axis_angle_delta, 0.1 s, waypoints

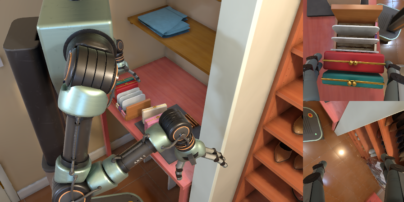R 362 -265 398, 41 0 -91, 91 -5 40, 126, tips 0 -75 146, 12 74 147, -12 74 147. L 194 554 114, 16 -28 -95, -94 -35 -6, 126, tips 0 82 141, 12 -81 142, -12 -82 141. Base. Camera 112 -795 1185, 13 74 -66, 99 -17 0

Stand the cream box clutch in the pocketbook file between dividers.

right position: 0.0 0.0 0.0; rotation: 1.00 0.09 -0.03 0.5
left position: 0.1 -0.1 1.1; rotation: -0.76 0.62 0.21 0.1; thumb: 0.0 0.4 -0.2; index: 0.0 -0.3 -0.2; middle: 0.0 -0.2 -0.1
base: 0.0 0.0 0.0
